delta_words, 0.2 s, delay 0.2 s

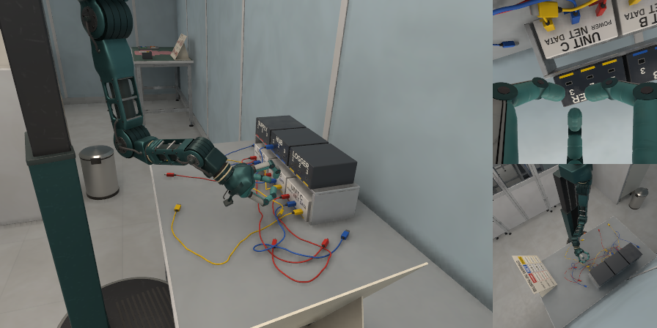R 101 462 868, 88 24 41, -13 -71 69, 28, tips 0 -22 136, 19 11 136, -20 11 136. Base. Camera 596, 1 42 91, 100 -3 0

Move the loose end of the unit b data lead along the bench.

R down 49 away 3 tipnear 20 ccw 19 tipleft 8 open 1t500500500i500501500m500500500 B500500500
